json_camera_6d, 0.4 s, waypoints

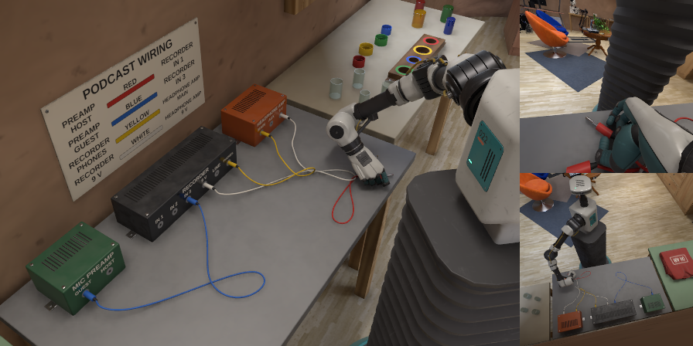R 375 22 1621, 39 54 74, 44 60 -67, 12, tips 17 28 106, 17 65 108, 6 45 63, -10 41 57, -22 41 51. Base. Camera 1106, 0 -74 -67
{"arm": {"position": [0.375, 0.022, 1.621], "rotation": [0.808, -0.589, -0.001, 0.438, 0.602, -0.668], "gripper": 0.012, "thumb": [0.017, 0.028, 0.106], "index": [0.017, 0.065, 0.108], "middle": [0.006, 0.045, 0.063], "ring": [-0.010, 0.041, 0.057], "little": [-0.022, 0.041, 0.051]}, "base": [0.000, 0.000, 0.000]}

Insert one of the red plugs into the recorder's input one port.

{"arm": {"position": [0.375, 0.023, 1.621], "rotation": [0.807, -0.590, 0.001, 0.440, 0.601, -0.667], "gripper": 0.004, "thumb": [0.017, 0.032, 0.107], "index": [0.018, 0.058, 0.108], "middle": [0.006, 0.044, 0.075], "ring": [-0.010, 0.040, 0.066], "little": [-0.021, 0.039, 0.060]}, "base": [0.000, 0.000, 0.000]}
